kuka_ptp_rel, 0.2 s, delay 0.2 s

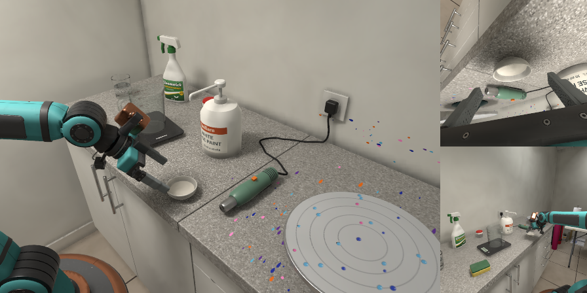R joints 33 -32 133 0 37 0, 413 -229 76, 57 -37 -74, 54 84 0, 110. Camera 81 -810 575, 57 62 -54, 72 -69 -2

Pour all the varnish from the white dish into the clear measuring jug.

PTP_REL {A1 0.26, A2 1.45, A3 0.50, A4 0.30, A5 -1.94, A6 -0.43}
